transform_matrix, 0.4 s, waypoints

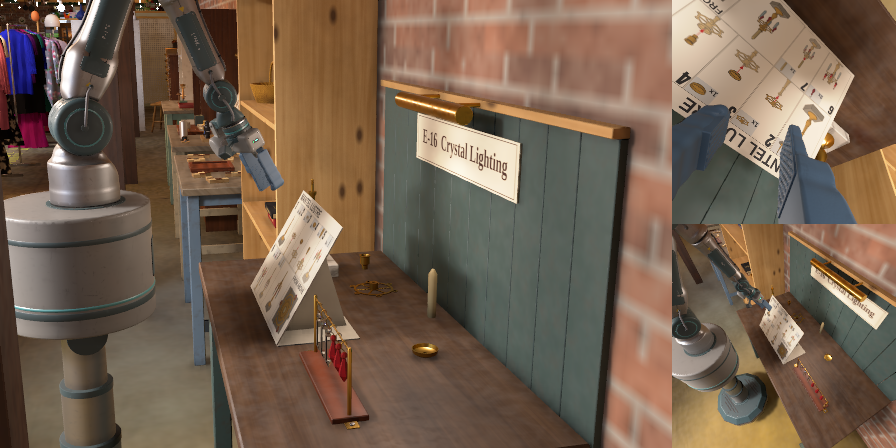R 461 -15 311, 43 -2 -90, -18 98 -11, 50. Base. Camera -263 -1781 681, 45 86 -24, 89 -46 0
matrix: -0.885 -0.179 0.429 0.461 -0.208 0.978 -0.021 -0.015 -0.416 -0.108 -0.903 0.311; gripper: 0.050
base: 0.000 0.000 0.000

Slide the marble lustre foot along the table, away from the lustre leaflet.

matrix: -0.731 -0.170 0.661 0.531 -0.175 0.983 0.059 0.142 -0.660 -0.073 -0.748 0.276
